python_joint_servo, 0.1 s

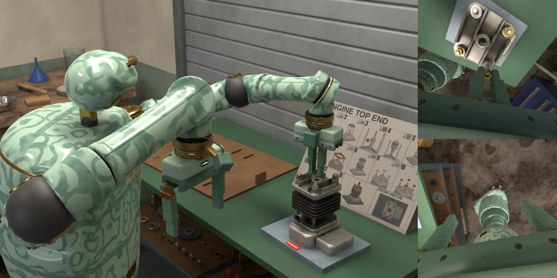R joints 144 49 -99 108 -103 132 -141, 400 -231 345, 0 0 -100, -44 -90 0, 110. L joints 115 33 -90 72 145 -126 150, 581 222 237, -1 -1 -100, 90 -43 0, 12. Torso joints 283. Base. Camera 647 -1035 833, -24 89 -38, 97 25 -3
right.servo_j([2.507, 0.860, -1.722, 1.883, -1.803, 2.308, -2.467])
right.gripper.move(0.110)
left.servo_j([2.005, 0.569, -1.576, 1.264, 2.534, -2.207, 2.624])
left.gripper.move(0.012)
torso.move(0.283)
base.move(0.000, 0.000, 0.000)

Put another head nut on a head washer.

left.servo_j([1.999, 0.572, -1.575, 1.269, 2.528, -2.202, 2.622])
left.gripper.move(0.006)
